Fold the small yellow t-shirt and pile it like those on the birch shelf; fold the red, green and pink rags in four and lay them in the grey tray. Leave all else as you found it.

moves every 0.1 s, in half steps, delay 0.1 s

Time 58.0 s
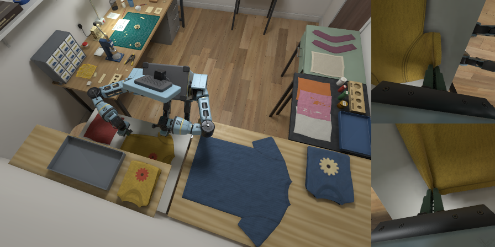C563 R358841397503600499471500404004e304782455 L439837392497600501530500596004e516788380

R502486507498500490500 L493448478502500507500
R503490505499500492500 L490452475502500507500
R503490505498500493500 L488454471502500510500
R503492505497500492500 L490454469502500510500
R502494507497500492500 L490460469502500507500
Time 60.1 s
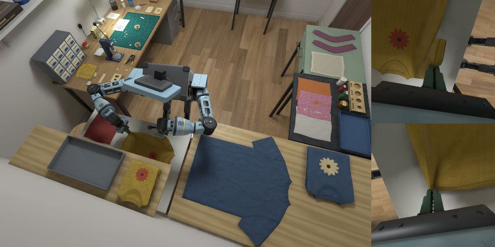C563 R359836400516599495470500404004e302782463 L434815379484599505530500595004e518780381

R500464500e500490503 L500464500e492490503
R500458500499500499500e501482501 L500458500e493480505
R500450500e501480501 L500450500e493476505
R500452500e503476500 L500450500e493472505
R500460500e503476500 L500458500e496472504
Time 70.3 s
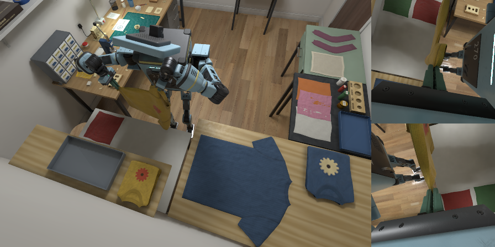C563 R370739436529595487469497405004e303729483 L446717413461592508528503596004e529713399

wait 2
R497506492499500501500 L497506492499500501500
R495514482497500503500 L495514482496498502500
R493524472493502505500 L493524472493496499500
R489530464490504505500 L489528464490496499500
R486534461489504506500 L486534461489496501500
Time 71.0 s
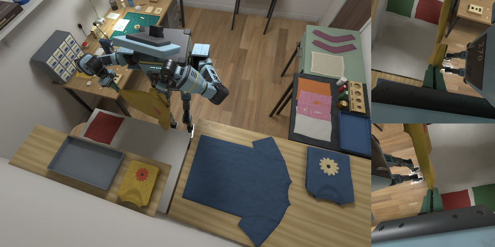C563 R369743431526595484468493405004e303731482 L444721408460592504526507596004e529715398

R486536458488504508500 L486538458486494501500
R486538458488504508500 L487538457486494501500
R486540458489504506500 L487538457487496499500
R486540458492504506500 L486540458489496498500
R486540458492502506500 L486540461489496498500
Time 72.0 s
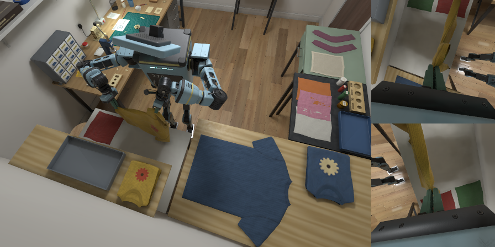C563 R362763411513593467465473410004e304738480 L438742387462591482520527594004e528725397

R486542461490502505500 L486540461489496498500
R488544463492502506500 L488544463489496498500
R488540463491504508500 L488540463487496499500
R488540463491504508500 L489540461487498499500
R488540463490502505500 L486540461489498501500
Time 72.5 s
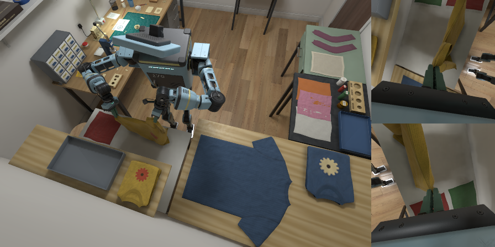C563 R359775399507590458465463414004e305743478 L434754375465589471517537591004e526731396

R486542461490502505500 L486542461489498501500
R486542461490502505500 L486540461489498501500
R489542461490502505500 L489540461490498499500
R489540461490502505500 L489540461490496499500e491512498
R488540463492502506500 L488542463489496501500
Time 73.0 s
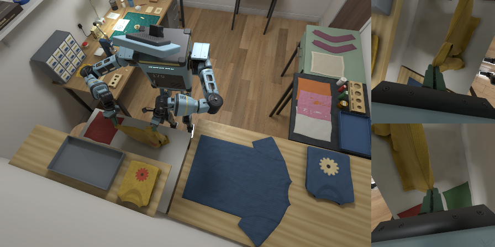C563 R355787388502587450465454418004e307749475 L431765365466586462516545588004e523736396

R488542463491502508500 L488540463487498499500
R486538461489502506500 L488538463487498499500
R488540463490502505500 L489540461490498499500
R488542463492502506500e509516487 L488542463490498499500
R488540463492502506500 L488540463489498501500
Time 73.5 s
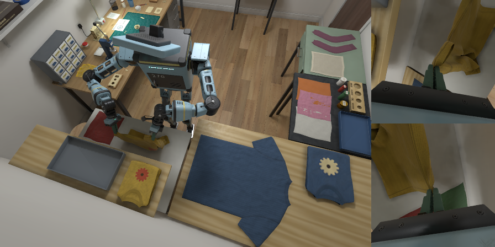C563 R352798378497582444467446423004e310755471 L428776354468582453514554583004e520742395

R488534465490502505500 L488534465489498501500
R491532471492502503500 L491532471492498501500
R492524479495500503500 L493522478493498499500
R496516486497500503500 L495516485
R498508493 L498508493497500500500
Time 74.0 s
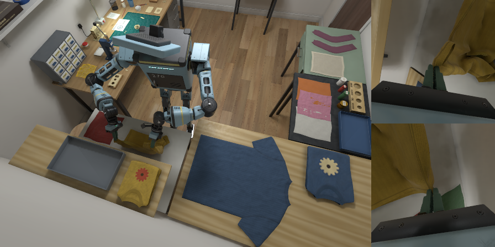C563 R350806370493579439468440427004e312758469 L425784347469578446513560579004e517746396

hold
hold
hold
hold
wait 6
R497506495497500500500 L498506493
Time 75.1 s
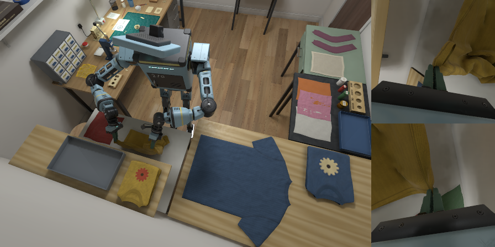C563 R350807369492578438468439427004e312759468 L425785346469578445513561578004e516746396

R495514488496500502500 L496514486497498500500
R493524478495500503500 L493524478494498500500
R493528472495502503500 L490528472492500501500
R491534468495502503500 L488534468492500501500
R489536467493500505500 L489536467492498501500
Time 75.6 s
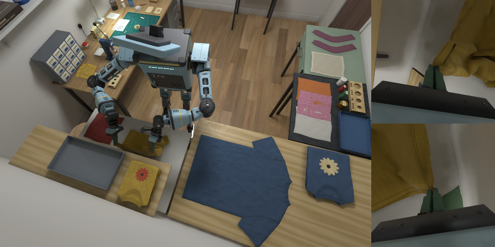C563 R348812364491576436469436429004e315763465 L423790340469575442513564576004e513750396

R488538465493500505500 L488536465492498501500
R489536467493502505500 L489536467492500501500
R490534469493502505500 L491534468493500502500
R491528474495500503500 L493528472494498500500
R494520479496500502500 L493520481496498499500
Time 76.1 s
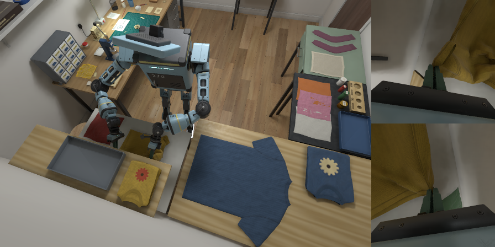C563 R345822355487572431471431433004e320768461 L421800331470571437512569572004e507755397

R495514488497500503500 L495512488497500500500
L498508493
R499502499
hold
R500500500
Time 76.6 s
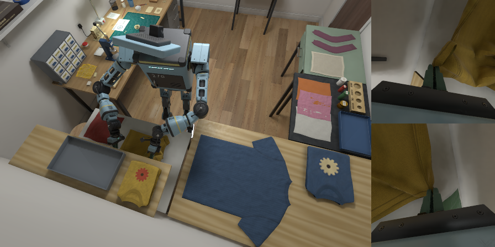C563 R344824352486570430472430434004e322769460 L420802329470570436512570571004e505756398

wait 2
R500496500 L500496500
R499496499
R499496499e491504498 L500496500497500500500e506500490
Re487510497 Le509506484
Re486516498 L501500499e509516484
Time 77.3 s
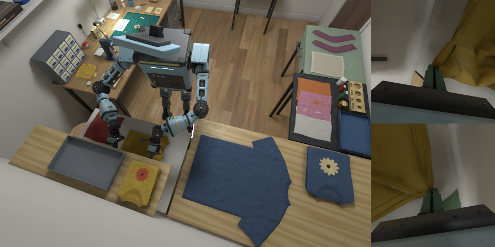C563 R344823352486570430472430435004e321769460 L420802329470570435512570570004e506755397

R501490496497500500500e486514498 Le509514484
R500494497e486518498 Le507518483
Re484524497 Le509522481
Re484524497 Le509524481
Re484528497 Le506526481
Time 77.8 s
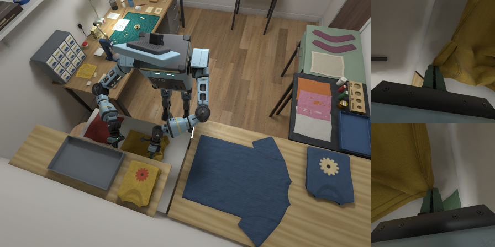C563 R344824352486570430472430435004e316776459 L420802329470570435512570570004e509762391

Re486530495 Le506526481
Re486530495 Le505528483
Re487530494 Le503528484
Re490530494 Le502528486
Re491530495 L501498499e501526487
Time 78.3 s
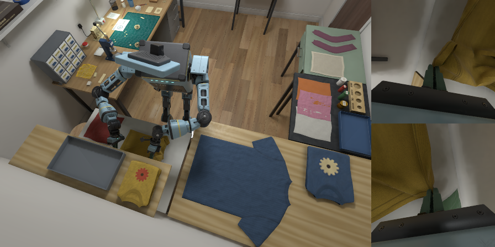C563 R344824352486570430472430435004e313782458 L420802329470570435512570570004e510768388

Re491528495 Le499524489
Re493528493 Le499524489
Re493528493 Le498524490
R499500499e493528493 L500500500e498524490
Re494528492 Le497522492
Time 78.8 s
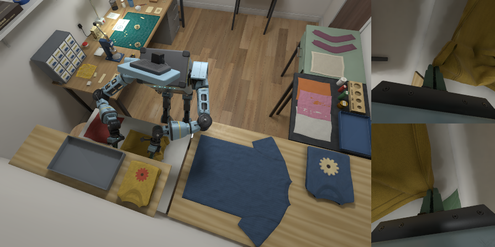C563 R344823352486570430472430435004e311792456 L420802329470570435511570570004e510776384

Re495528493 L500502500e497522492
R500500500e495526493 L499500499500500500500e495520493
Re497524492 Le495520493
Re497524492 Le495520493
Re497524492 Le497520492
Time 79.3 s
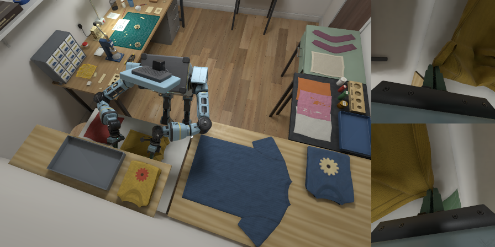C563 R344824352486570430472430435004e309799454 L420802329470570435512570570004e509782382

R501502499e495526490 Le497520492
Re498526490 Le495520493
Re498520493 L501500499e497516495
Re497514495 Le498510496
L500502500
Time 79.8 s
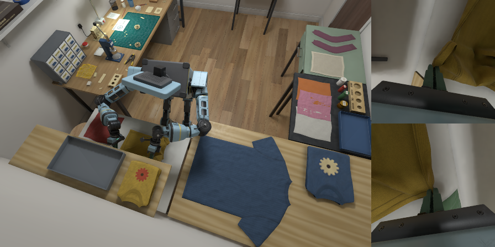C563 R345824352486570430472430435004e309804452 L420802329470570435512570570004e508786380

R500502500e500510497 L500504500e497508497
Re500508497
hold
hold
hold
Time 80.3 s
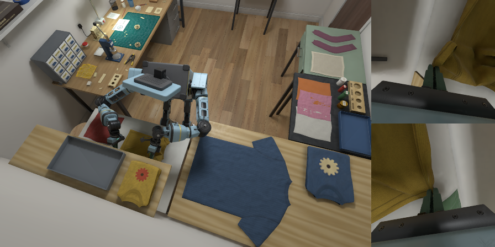C563 R345824352486570430472430435004e309806451 L420802329470570435512570570004e508788380

hold
hold
hold
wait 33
R499504499 L498506493
R498508496501500499500 L496516486
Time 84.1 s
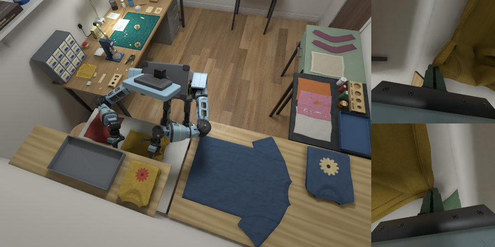C563 R344824352486570430472430435004e309806451 L420803329470570435511570570004e508788380

R497512492503500500500 L494528476499500499500
R496514489 L494534471497500497500
R495516488503500500500 L491538465496500499500
R498518487503500500500 L491540462
R496518486503500500500 L492540461496500499500
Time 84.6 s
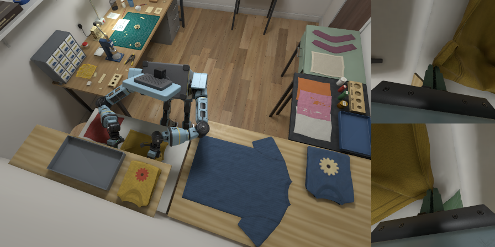C563 R343828349487572432472431433004e310807450 L418812320471569434512571569004e505792380

R496518486 L490540460
R495516485503500500500 L489538461497498497500
R495514485 L490536460
R495512485503500500500 L490538460497500500500
R495514485504500501500 L490538460499500499500
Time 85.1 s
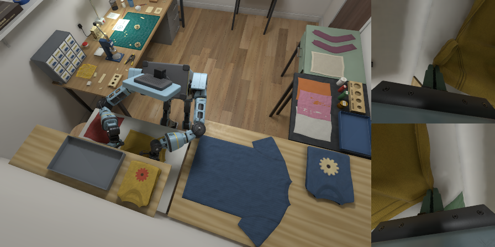C563 R342832346487574434472433431004e311808447 L416821310472568432513572568004e500796381

R496514483504500501500 L489536458
R493514483506500500500 L487534457499500499500
R493512483506500500500 L489534455497500497500
R496512483504498498500 L490534457
R496510483503498500500 L490530460499500499500
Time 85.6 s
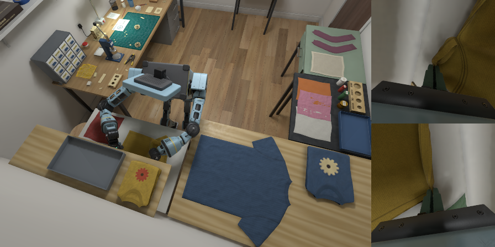C563 R341836341487577438472437428004e314809443 L413832297474568432515573567004e487799383

R493508486503500500500 L491524465499500499500
R495506490503500500500 L493516475
R498504493503500500500 L497512482
hold
L500500497
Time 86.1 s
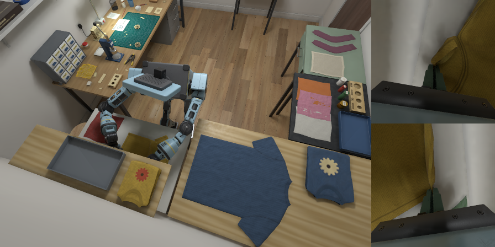C563 R340837338488579439472439426004e316810440 L411837291474568432515573567004e477799386

hold
hold
hold
L500494500
R500498500 L501488501
R499494501 L502478504
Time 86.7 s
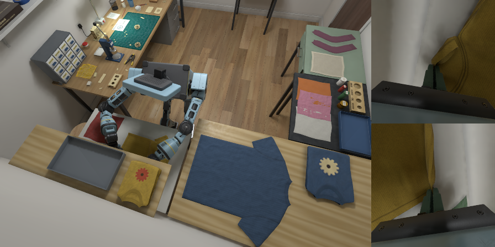C563 R340837338488579439472439426004e316810440 L411836291474568431515573567004e477798386

R500492500 L502472510
R501492501 L504470514
R500494503 L504470517e526484488
R500494503 L504470520
R500494503 L504470522
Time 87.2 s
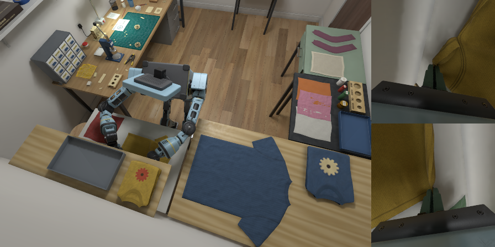C563 R340835338488579439472439426004e316809441 L412827295474568431515573566004e485795383

R502494504 L506476524
R502494504 L507474525
R502496504 L506474532501500499500
R502496507 L509474538
R503494508 L510474543
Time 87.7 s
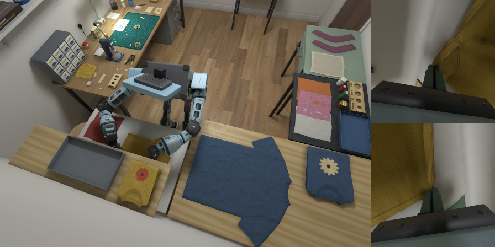C563 R341834340487579439472439426004e315808441 L414820303474568431515573567004e493793381

R503494508 L513476546503500500500
R503496508 L514482547
R502498510 L514488547
R502498510 L511494547501500499500
R502498510 L513500546503500500500
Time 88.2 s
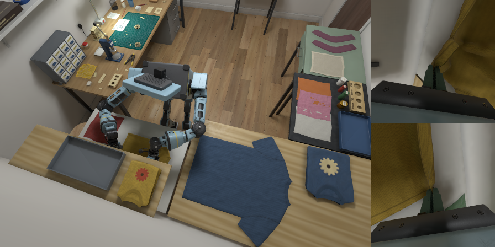C563 R341833342488579439472439426004e314808442 L417816315474569432515572567004e500793380

R502500510 L514506544504500498500e525500498
R504502511 L514512544504502498500e525500498
R504502511 L514516544504502498500
R504502511 L514520544504500498500
R504504511 L513522543504500498500
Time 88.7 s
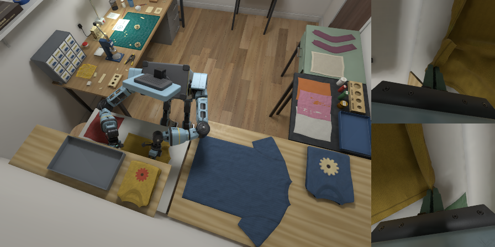C563 R342833345487579439472439426004e313808444 L420818327475571434517570570004e507794380

R504504511 L512522540504500498500
R505504510 L512524535504500498500
R505504510 L511524533
R502506510 L510528531504500498500
R502506510 L509530529
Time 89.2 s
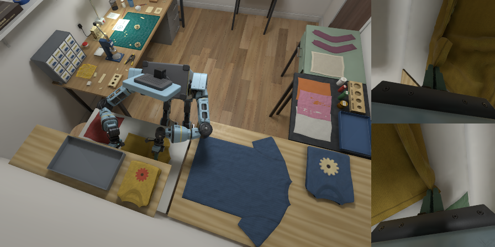C563 R343834348487579439472439426004e312809446 L424825337476573436517568571004e512798381

R503508508 L509532526504500498500
R503508508 L507534525504500498500
R503508508 L507534522504500498500
R502506507 L505530518503502500500
R500506506 L504522511
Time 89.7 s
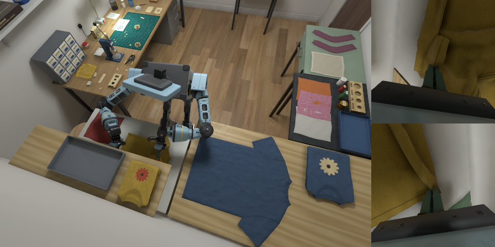C563 R344837350488579439472439426004e311810448 L426834344476576439518565574004e515804382

R500504503 L502516507503500500500
hold
hold
hold
R500500500500500500510 L500500500500500500510
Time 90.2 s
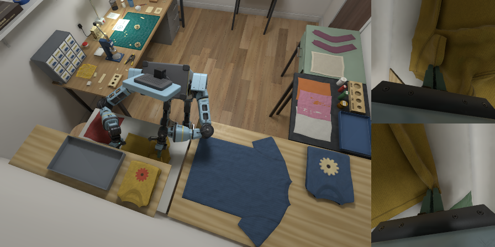C563 R344837351488579439472439426004e311810448 L426836345476577440518564575004e515805382

R501500501500500500506 L500500500500500500506
hold
hold
R500500500500500500508 L501500501500500500508
R499498501 L501498501
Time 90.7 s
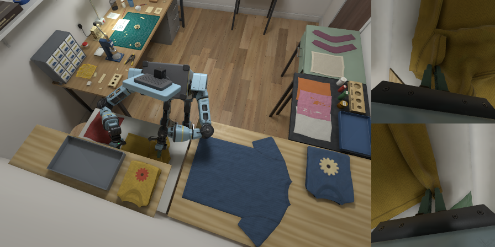C563 R344837351488579439472439426010e311810448 L426836345476577440518564575010e515805382

R500498503500500500516 L501498501500500500509
R500496503 L500498503
R503494505503500500504 L502494507501500499505
R505488510506500500500 L504488511504500498500e500484497
R507478517507500498503 L502478515507502498505
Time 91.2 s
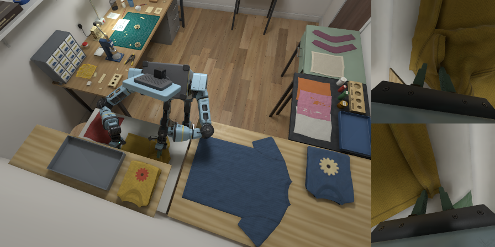C563 R344836352487580441472440425030e311809448 L426835347477578441519563576031e515803382

R507468522508498497500 L507468519508502497500
R509460526508498497503 L509460526508500497504
R510454531508500497500 L509450529510500498500
R507462525508500497500 L506460524507500498500
R502482513 L504480511504500498500
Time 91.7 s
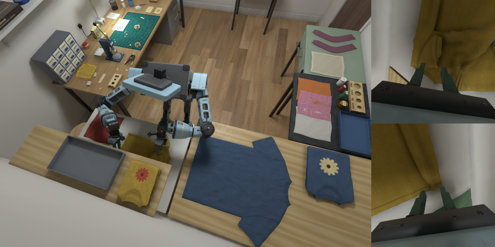C563 R347826359490584446471446421036e310805448 L428825353478582447520557580040e515798381

L500496503
R500500500
hold
R503500505503500500500 L500502506501500499500
R508502518508500499500 L504504517508500497500
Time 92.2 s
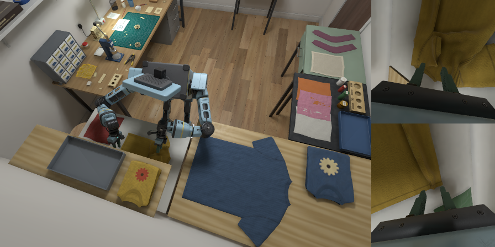C563 R347825360491585448471448420036e310804448 L428824354479583449521555581040e515797381

R514506536515500498500e497488500 L506506532517500493500
R519506551524500494500 L509508548523502489500
R522508562529498494500 L511510560528502487500
R527508569532498494500 L513512567532500485500e486492498
R530508575535498494500 L514512569533500484500e490474496
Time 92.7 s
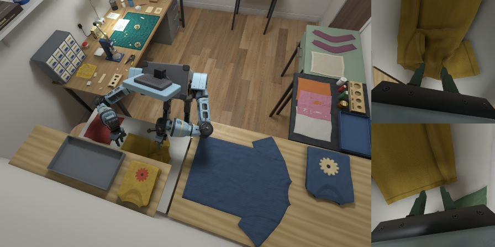C563 R351827372494594465470465411036e309802448 L430826366485593466525537589040e512797381

R529506576535498494500e499484499 L514510569533502484500e494460495
R526506571532498494500e493472502 L514508566532502485500e494460498
R524504564529500494500e495472503 L512508562530500487500e494468498
R520504553524500494500e496478502 L509506548525500490500e492480501
R514504536517500496500e496484502 L506504532517500493500e493492502
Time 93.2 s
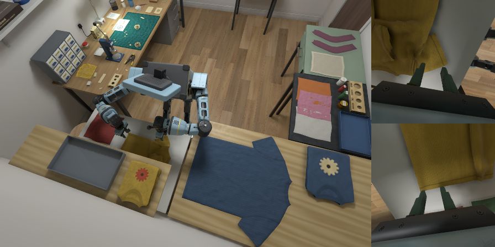C563 R359828392499600495470495405036e308796448 L434828384498600495529505596040e510788380

R507502519510500498500e499492501 L504502520510500495500
R503500508e500496500 L502500510
hold
hold
hold
R500514500 L500516500
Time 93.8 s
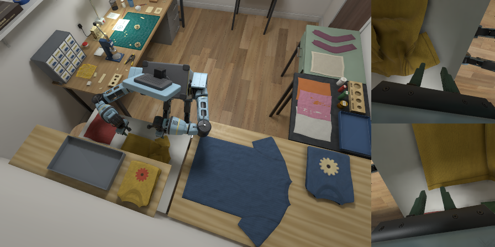C563 R359829395500600499470499405036e308795449 L434829387500600500529500596040e509787380

R499532501500500500497 L500532500501500501497
R497550503 L500548500
R496558502 L501556501
R496548502 L501550501
R497532503 L500532500
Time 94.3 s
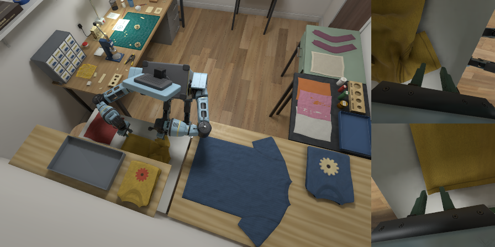C563 R359838395500600500470500405033e307799451 L434838387500600500529500596037e510793380

R499516501 L500516500
hold
hold
hold
R500504500 L500502500
R500508500 L500506500
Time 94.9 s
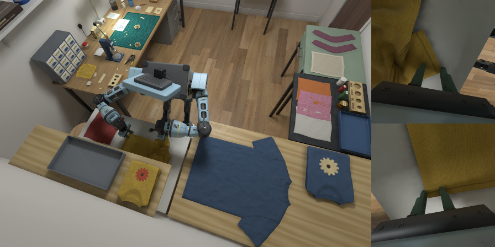C563 R359843395500600499470499405033e307800452 L434843387500600500529500596037e511796381

R500508500 L500508500
R500506500 L500506500
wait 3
R500502500 L501502499
R500504500 L500504497
hold
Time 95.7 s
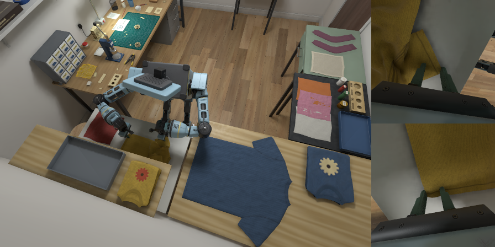C563 R359844395500600499470499405033e307801452 L434844387500600500529500596037e511797381

hold
L500504500500500500497
hold
L500504500500500500497
hold
R500504500501500499497 L500502500501500499497
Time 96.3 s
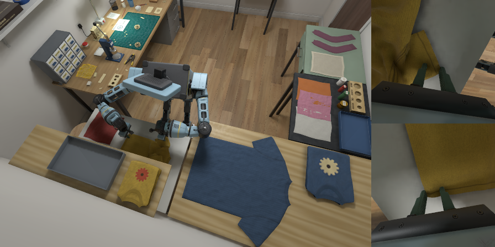C563 R359844395500600499470499405033e307801452 L434844387500600500529500596031e511797381

hold
R500502500501500501497
hold
hold
hold
